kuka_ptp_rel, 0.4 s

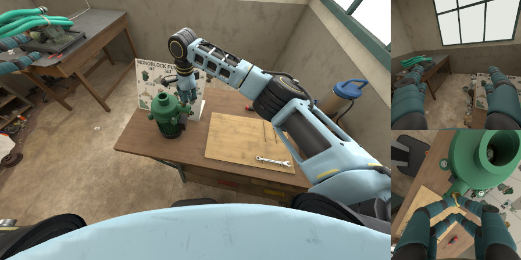R joints 80 5 -72 63 73 -100 34, 541 0 265, 0 0 -100, 94 35 0, 2, tips 18 -9 129, 19 9 129, -19 5 130, -19 -6 130. L joints -7 47 47 137 -128 60 -83, 477 426 527, 100 4 -7, 3 -99 -14, 112, tips 19 66 131, 19 -66 131, -19 -66 131, -19 66 131. Torso joints 768. Base. Camera 123 -4 674, 53 -4 -85, -8 -100 0

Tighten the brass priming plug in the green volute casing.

R: PTP_REL {A1 -3.10, A2 0.15, A3 3.46, A4 4.27, A5 -3.50, A6 -2.76, A7 46.04}
R: GRIP(0.0)
